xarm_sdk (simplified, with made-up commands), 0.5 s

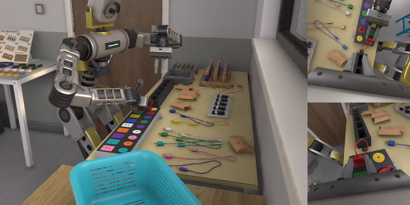R 279 -12 806, -22 83 -51, 97 26 0, 33. L 307 115 951, 11 -41 -91, -97 -26 0, 22. Base. Camera 1025 -1172 1320, -47 81 -34, 86 50 0
right.set_servo_cartesian([278.8, -12.2, 805.5, 179.8, -59.5, 105.3])
right.set_gripper_position(255)
left.set_servo_cartesian([306.5, 114.8, 951.0, -179.8, -25.0, -75.2])
left.set_gripper_position(167)
base.move(0.0, 0.0, 0.0)

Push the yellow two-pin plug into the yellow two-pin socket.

right.set_servo_cartesian([295.1, -37.3, 843.7, 179.6, -59.1, 105.5])
left.set_servo_cartesian([325.4, 102.4, 937.7, -180.0, -20.3, -61.9])
base.move(0.0, 0.1, 0.0)
